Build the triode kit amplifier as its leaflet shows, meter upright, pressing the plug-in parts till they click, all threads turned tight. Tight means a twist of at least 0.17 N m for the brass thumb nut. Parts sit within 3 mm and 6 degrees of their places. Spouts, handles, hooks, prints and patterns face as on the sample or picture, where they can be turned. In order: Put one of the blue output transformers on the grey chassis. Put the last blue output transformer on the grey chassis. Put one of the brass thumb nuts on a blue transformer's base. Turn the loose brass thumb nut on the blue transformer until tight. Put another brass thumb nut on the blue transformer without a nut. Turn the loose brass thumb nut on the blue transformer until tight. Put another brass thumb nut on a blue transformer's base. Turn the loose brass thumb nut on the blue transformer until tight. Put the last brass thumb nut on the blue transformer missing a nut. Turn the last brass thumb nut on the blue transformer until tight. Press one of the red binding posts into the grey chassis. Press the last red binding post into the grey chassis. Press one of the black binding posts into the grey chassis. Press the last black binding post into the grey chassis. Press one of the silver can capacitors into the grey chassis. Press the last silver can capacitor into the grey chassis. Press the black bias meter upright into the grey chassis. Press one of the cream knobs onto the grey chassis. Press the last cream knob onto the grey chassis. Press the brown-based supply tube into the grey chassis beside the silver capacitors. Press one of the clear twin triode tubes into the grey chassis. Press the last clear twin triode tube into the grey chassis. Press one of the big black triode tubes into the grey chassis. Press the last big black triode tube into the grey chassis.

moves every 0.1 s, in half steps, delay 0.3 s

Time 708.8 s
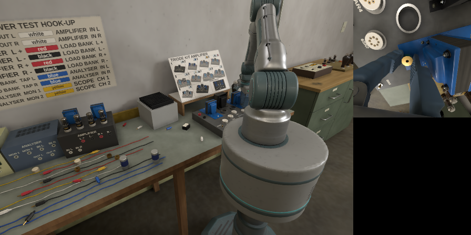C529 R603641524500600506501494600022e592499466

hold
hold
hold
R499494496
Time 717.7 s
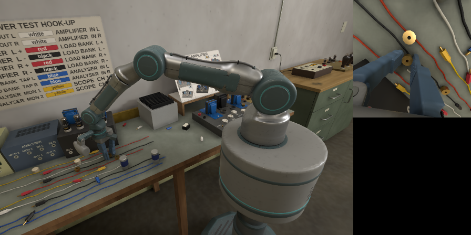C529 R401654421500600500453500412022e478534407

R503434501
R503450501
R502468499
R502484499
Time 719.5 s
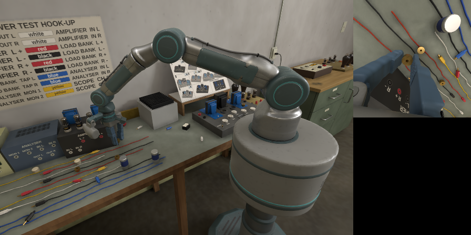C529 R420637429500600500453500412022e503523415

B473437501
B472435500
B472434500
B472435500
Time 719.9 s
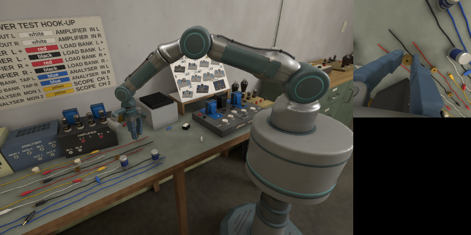C529 R441637439500600500453500412022e521523424

B472436501
B473438501
B475441501
B477445500
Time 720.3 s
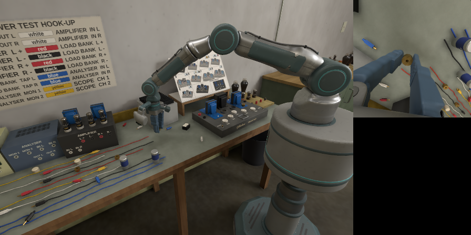C529 R468637451500600500453500412022e549523436

B478450500
B480456500
B484462500
B487469500
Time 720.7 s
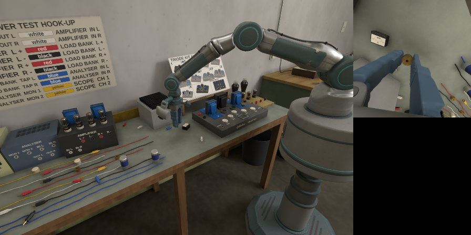C529 R496637464500600500454500411022e579523450

B490476501
B493484501
B496492500
hold
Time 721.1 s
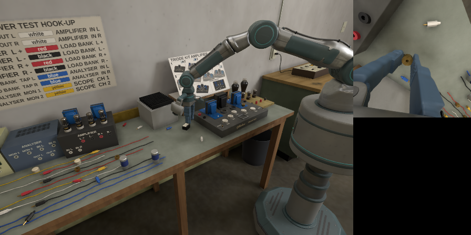C529 R510637470500600500454500411022e590523455

hold
hold
hold
hold
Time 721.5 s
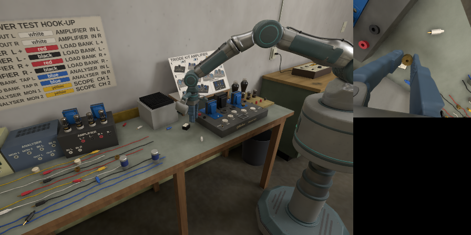C529 R514637472500600500454500411022e595523457

R503484501500498500500
R504470502500496500500
R507450507500486500500
R513438516500474500500
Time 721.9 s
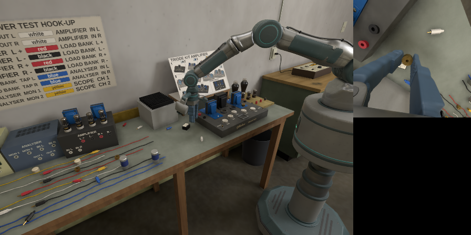C529 R515637472500600500454500411022e595523457

R518436527500456500500
R522444533500442500500
R524454539502432499500
R526464543502428499500
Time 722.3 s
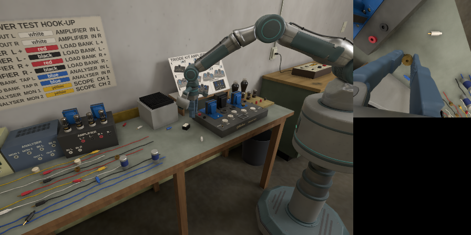C529 R515628473500600500463500407022e598517458

R526474543502426499500
R527480544501424497500
R526484543502424499500
R524486544500424500500
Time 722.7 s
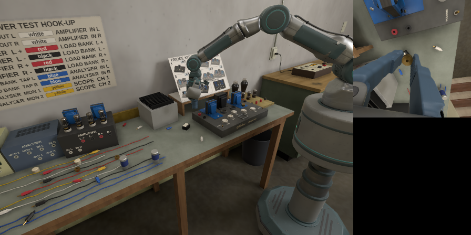C529 R520619481500600500511500401022e602510461

R526488543500424500500
R527488544502424499500
R527488544502424499500
R527488544502424499500
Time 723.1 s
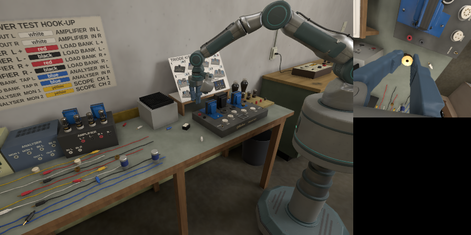C529 R524616491500600500563500422022e606507466

R526490543502424499500
R526492543502424499500
R527498544500424500500
R527502544500424500500
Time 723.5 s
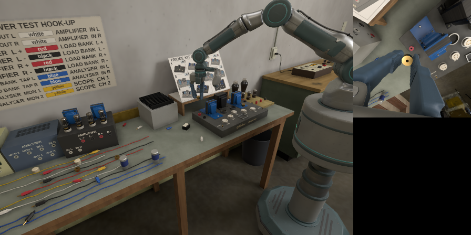C529 R530614502500600500597500475022e609504471

R526512543502426499500
R525524541502428499500
R522542536500436500500
R518558531500448500500
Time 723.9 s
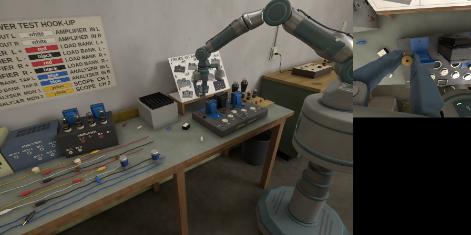C529 R535614510500600500597500524022e611504475

R513564520503466501500
R508560509503482501500
R506542501
R504528499
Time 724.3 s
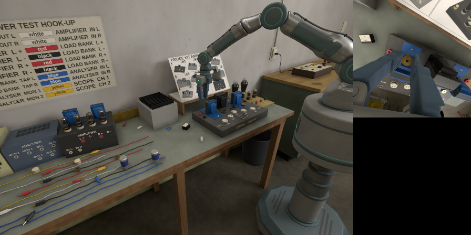C529 R539623518501600499575500566022e611509480

R503512501
hold
R503496501498498501500
hold
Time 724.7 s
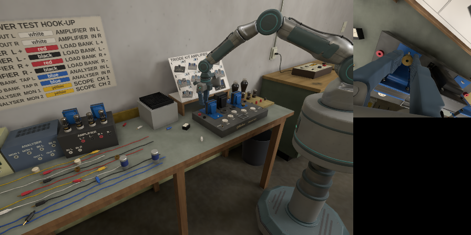C529 R539633519501600501570499572022e608514482

hold
R502504499
R502510499
R503512501
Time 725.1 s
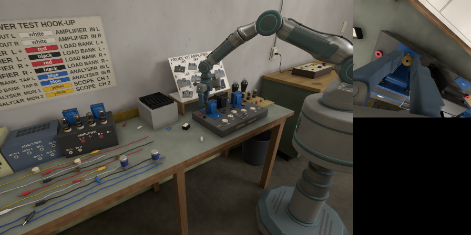C529 R539634519500600500569500572022e608514483

R503508501
R503504501
hold
R503498501
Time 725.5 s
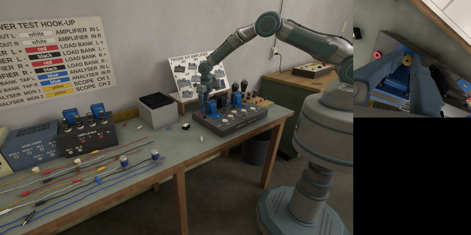C529 R539636519500600500569500572022e608516483

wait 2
R503502501
R503506501500502500500
R503506498500514500500
R505502497500526500500
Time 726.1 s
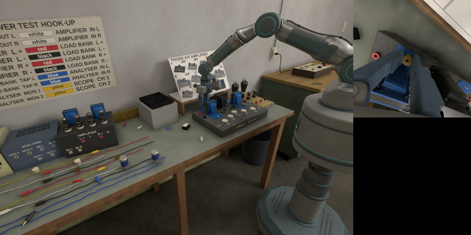C529 R539637519500600500569500572022e607517483

R505502497501532502500
R503502498501530502500
R503500498500518500500
hold
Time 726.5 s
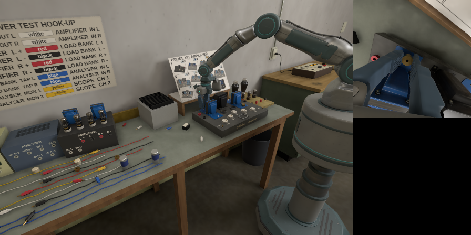C529 R540639519501600500576500565022e607517483

hold
R504500499
R504502499500504500500
R505500497502526496500
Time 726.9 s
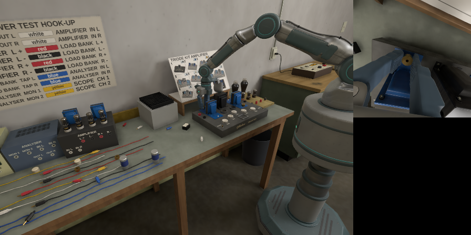C529 R540640519500600500584500554022e607517483

R507498496502552492500
R506498491501580490500
R505498489502600492500
R502498489500610493500
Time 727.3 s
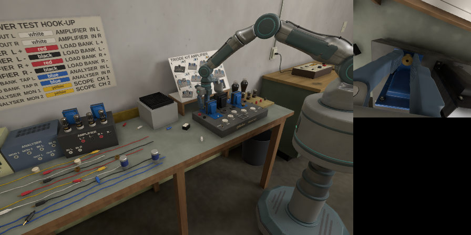C529 R540640519501600501588499547022e607518483

R501498487498612497500
R498498489497612499500
R496500491497612499500
R494498492497614499500
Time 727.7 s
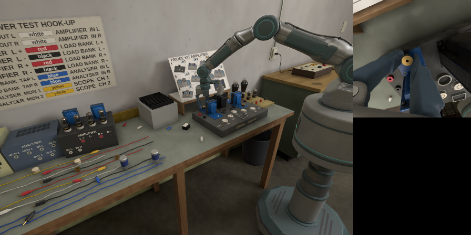C529 R540640517506600499598494480022e605519482

R494498494496614501500
R492498496497612502500
R492498498497612502500
R493498500497612502500
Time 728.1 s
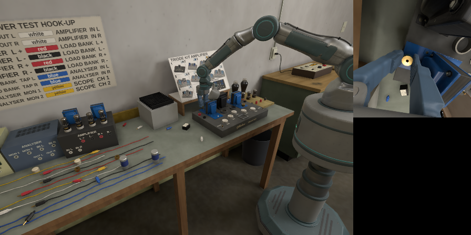C529 R539640515504600495550494414022e605520483

R492498503497612502500
R494498506497614502500
R496498508498610504500
R499498506498590504500
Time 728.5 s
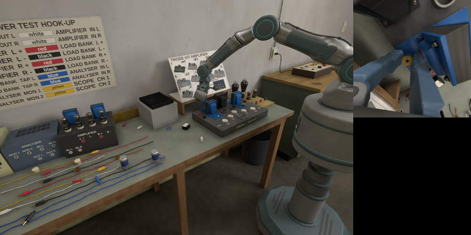C529 R536640515498600494469494405022e606519483

R501498504498566504500
R501498502499538503500
hold
hold
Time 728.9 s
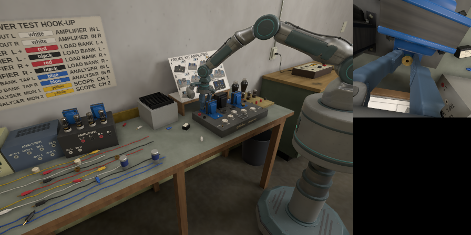C529 R535640516495600497412494453022e606518483

hold
R503498498499500503510
hold
hold
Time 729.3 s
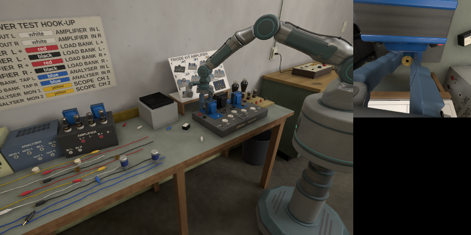C529 R535640517495600498405495469022e606518483

R504498499499498503500
R502496499499486503500
R502496496500464500500
R503496493500436500500
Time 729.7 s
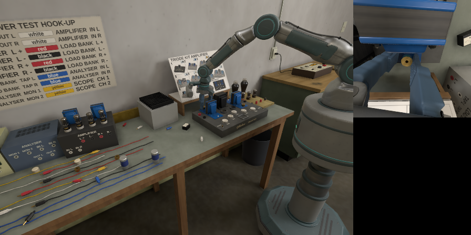C529 R534640516494600498405494469032e606518482

R506496491500410500500
R511496491500398500500
R513496491500394500500
R516498494500392500500
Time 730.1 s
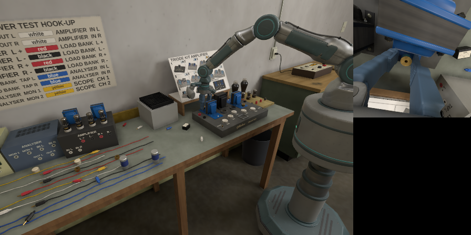C529 R535640515495600495427493432032e606519483

R517498496500392500500
R517498501502392499500
R517498503502392499500
R515496504502394499500
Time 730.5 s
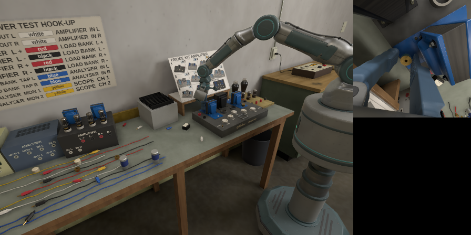C529 R537640514499600493488493401032e606519483

R514496507499394498500
R511496509500392500500
R511498512502392499500
R508498512502392499500
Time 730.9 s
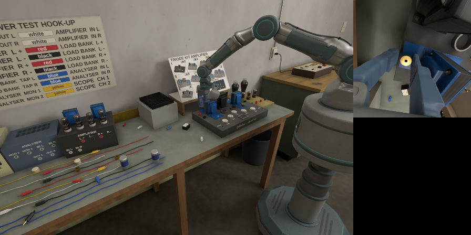C529 R540640514504600495563493422032e606519483

R503496512502394499500
R502496513500394500500
R499496513500392500500
R498498511502404499500
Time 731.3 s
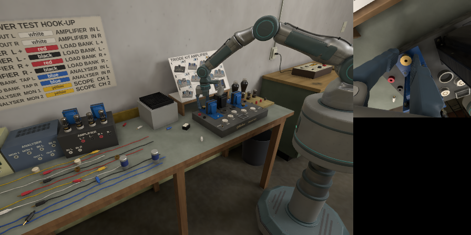C529 R541640517507600499599493492032e605520482

R494498506502424499500
R496498501500450500480
R499496498501478502500
hold
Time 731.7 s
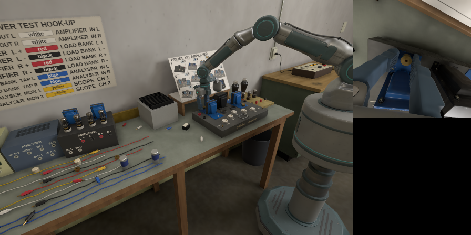C529 R540640520506600504579493561032e605519482

hold
hold
hold
R502496499498514501500
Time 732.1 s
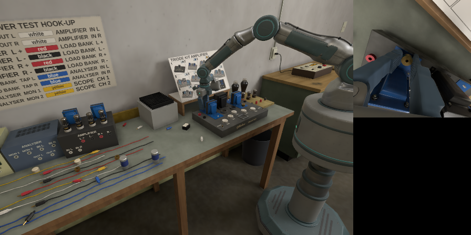C529 R540640520505600505568493573024e605519482

R502496496498536501500
R504496492500564500500
R503496491500590500500
R504496488499604503500
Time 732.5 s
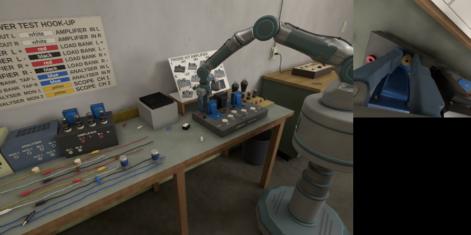C529 R540640520506600505573493568024e605519482

R502498489499610503500
R499498488498610501500
R498496489498608501500
R496496491498608501500
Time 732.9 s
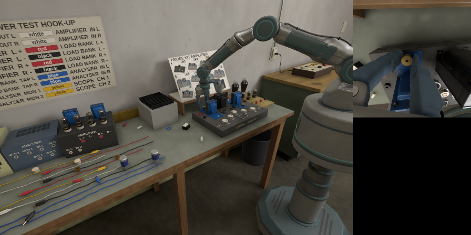C529 R541640518507600501599493508024e605520482

R494496492498608501500
R494496494499610503500
R492496496499610503500
R492496498498608501500
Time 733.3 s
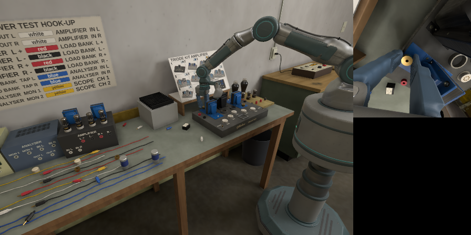C529 R540640515505600495568493427024e605520483

R493496500498606501500
R492496503499608503500
R493496504499608503500
R494496506498608501500
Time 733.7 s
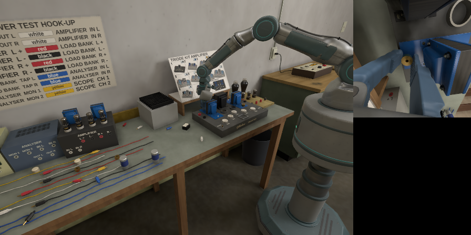C529 R537640514501600493504493400024e606520483

R496496508498608501500
R498496508499596503500
R500496507499576503500
R502496503499548503510
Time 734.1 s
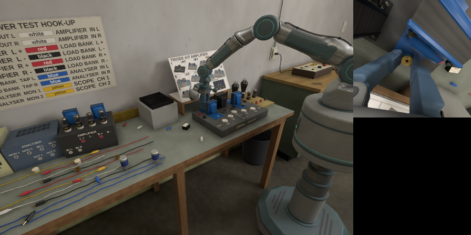C529 R535640515495600496424494435024e606519483

R503496501499522503508
hold
hold
R503496498498486501500
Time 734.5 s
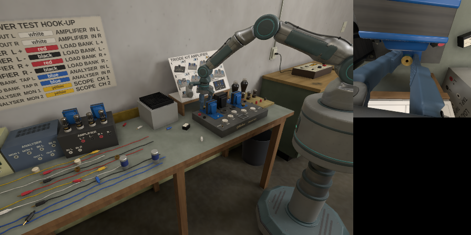C529 R534640517494600498405494468024e606518483

R504496495500464500500
R504498492500436500500
R507498488500410500500
R511498491500396500500
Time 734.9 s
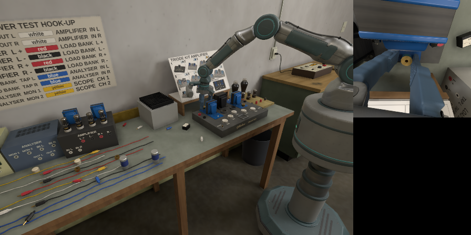C529 R534640516494600497407493463032e606518483

R514496493500394500500
R517496493500394500500
R517498496500392500500
R516498499502392499500
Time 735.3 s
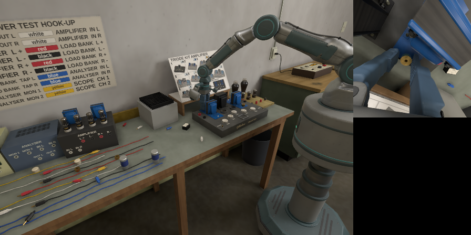C529 R536640514497600494459493409032e606519483

R517498503501392497500
R515496504502392499500
R514498507500392500500
R511496509500394500500
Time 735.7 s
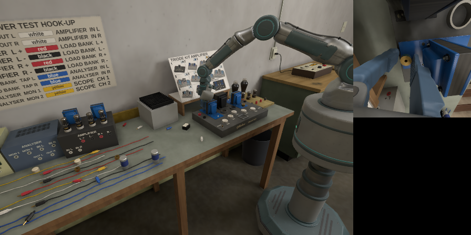C529 R538640514502600493528493404032e606519483

R511498512502394499500
R506498513502392499500
R503496512502392499500
R502496513502394499500
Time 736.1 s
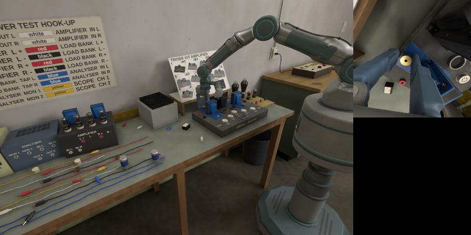C529 R541640516506600496588493453032e606519483

R502496513502394499500
R497498509500404500500
R493498504500424500500
R496498501500450500480
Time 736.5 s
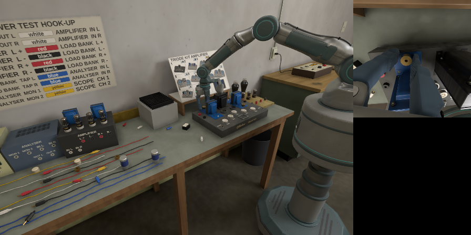C529 R541640519507600502595493531032e605520482

R500496500
R500496500501496502500
hold
hold
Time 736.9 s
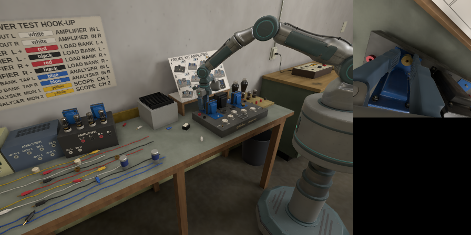C529 R540640520505600505569493572023e605520482

hold
R503496498500524500500
R507496496500550500500
R507496493500578500500
R506496491500598500500
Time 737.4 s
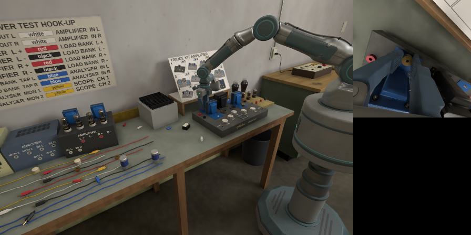C529 R540640520505600505569493572022e605519482

R505496489500606500500
R502496489498606501500
R501496490498608501500
R498496489498608501500
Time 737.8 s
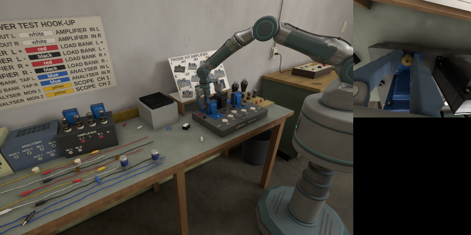C529 R540641518507600502596493527022e605520482

R496496491498608501500
R494496492498608501500
R494496494498606501500
R492496496498606501500
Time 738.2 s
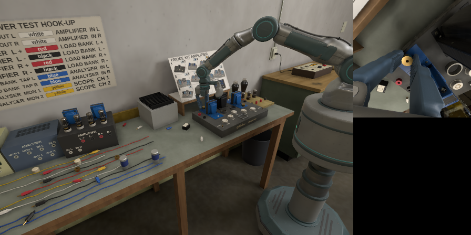C529 R540641516506600497586493450022e605520483

R492496498498608501500
R493496500499608503500
R492496503499606503500
R493496504498606501500
